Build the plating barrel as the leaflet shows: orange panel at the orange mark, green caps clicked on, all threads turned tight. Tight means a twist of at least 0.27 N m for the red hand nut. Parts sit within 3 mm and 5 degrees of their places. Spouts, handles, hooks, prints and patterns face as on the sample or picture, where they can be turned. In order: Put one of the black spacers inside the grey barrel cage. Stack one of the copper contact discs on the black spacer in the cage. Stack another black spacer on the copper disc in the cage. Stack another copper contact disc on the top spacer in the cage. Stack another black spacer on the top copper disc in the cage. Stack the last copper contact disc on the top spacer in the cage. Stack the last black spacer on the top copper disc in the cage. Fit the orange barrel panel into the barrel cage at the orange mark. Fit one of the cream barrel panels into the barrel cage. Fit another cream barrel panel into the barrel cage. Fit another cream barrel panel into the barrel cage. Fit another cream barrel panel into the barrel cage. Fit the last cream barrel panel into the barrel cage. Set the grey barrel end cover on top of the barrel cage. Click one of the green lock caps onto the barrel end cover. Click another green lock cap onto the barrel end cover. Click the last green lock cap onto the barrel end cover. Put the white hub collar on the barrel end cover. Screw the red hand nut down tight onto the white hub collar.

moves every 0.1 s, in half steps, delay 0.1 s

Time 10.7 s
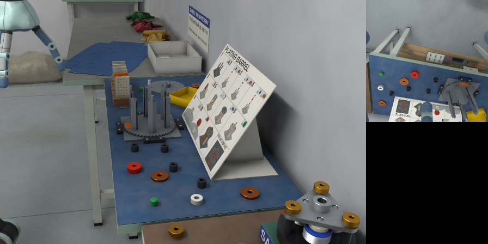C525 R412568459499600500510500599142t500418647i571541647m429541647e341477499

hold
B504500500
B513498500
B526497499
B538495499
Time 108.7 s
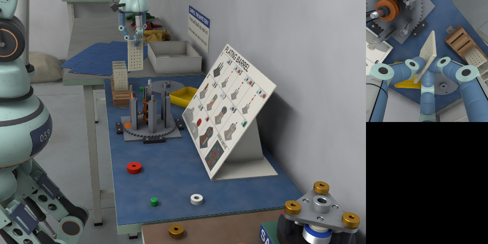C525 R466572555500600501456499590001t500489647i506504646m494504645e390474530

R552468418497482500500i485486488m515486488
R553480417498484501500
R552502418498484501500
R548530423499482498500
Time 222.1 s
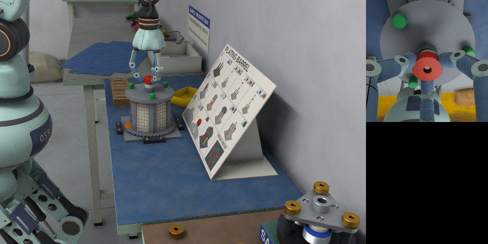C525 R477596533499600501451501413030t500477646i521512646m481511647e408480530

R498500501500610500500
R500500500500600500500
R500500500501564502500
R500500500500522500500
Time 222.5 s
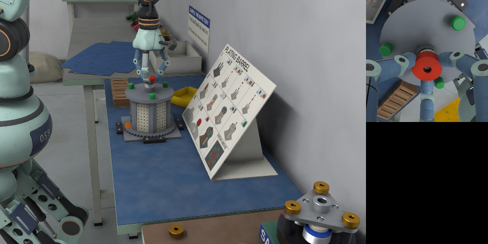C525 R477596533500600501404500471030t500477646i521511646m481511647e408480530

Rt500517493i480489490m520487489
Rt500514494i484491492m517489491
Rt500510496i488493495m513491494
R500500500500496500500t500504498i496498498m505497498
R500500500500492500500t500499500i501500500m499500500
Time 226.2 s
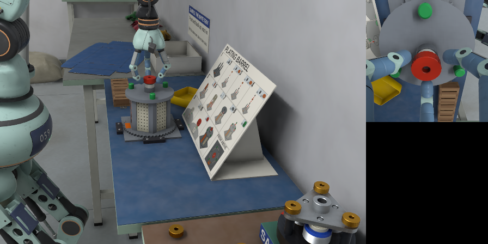C525 R477596533500600501404500526046t500469647i527515646m473515647e408480530

hold
hold
R500500500500504500500t500505500i496498500m505497499
R500500500500508500500
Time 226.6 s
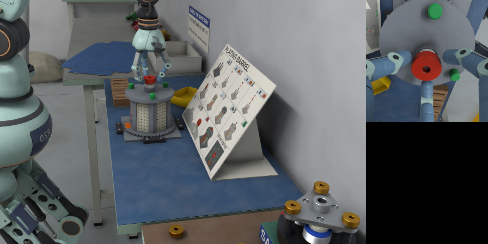C525 R477596533500600501401500517046t500469647i527515646m473515647e408480530

R500500500500512500500t500505500m505497500
R500500500500514500500t500505500i496498500m504498500
R500500500500524500500t500500499m504498500
R500500500500538500500t500499500i496498501m504498500
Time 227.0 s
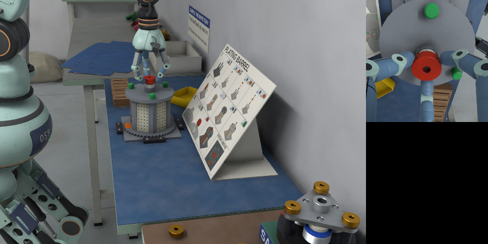C525 R477596533500600501403500525036t500474647i523513646m478512647e408480530

R500500500501564502500t500502500i499500500m501499500
R500500500501592502500t500510497i491496496m509494496
R500500500500604503500t500517494i482491491m518489490
R500500500500606503500t500521490i476487486m524485485
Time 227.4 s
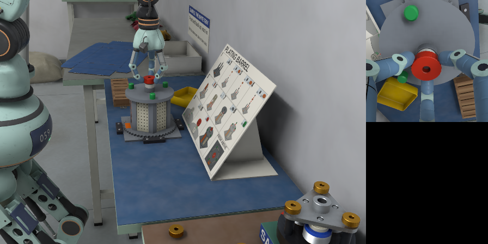C525 R477596533500600502425499566033t500475647i522511647m480512647e408480530

R500500500501606502500t500520491m524486485
R498500501500608500500
R498498501501608502500i478488487m523486486
R498498501501606502500
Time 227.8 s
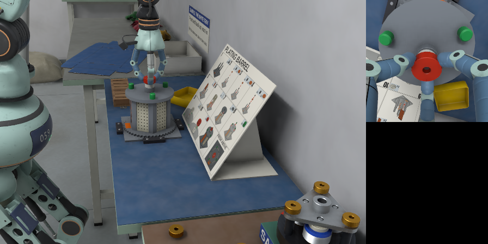C525 R477596533500600501496499600030t500476646i520511646m481512646e408480530

R498498501501606502500
R498498501501606502500
R498498501501606502500
R498498501501606502500
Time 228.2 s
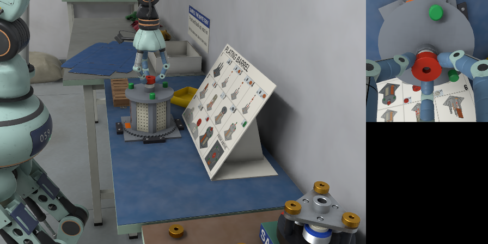C525 R477596533500600501569499572030t500476646i520511646m481512646e408480530

R498498501501606502500
R498498501501608502500
R498498501501606502500
R498498501501608502500
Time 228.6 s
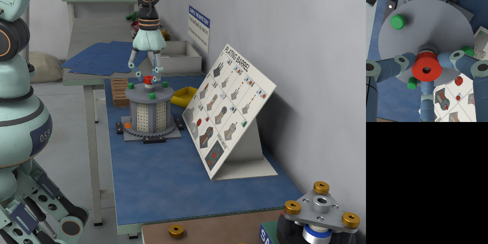C525 R477596533500600501600500500030t500477646i520511646m481512646e409480530

R498498501501606502500
R500498503501608502500
R500498503500606500500
R500498503500608500500
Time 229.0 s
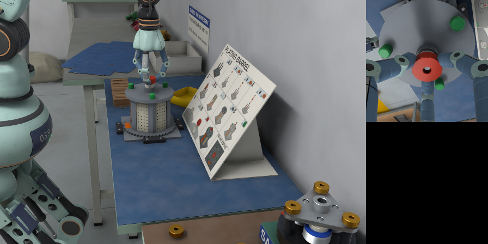C525 R477596533499600501569501428030t500477646i520512646m481512646e409480530

R501498502501608502500
R500498500503606500500
R500498500500606500500
R501498502500608500500
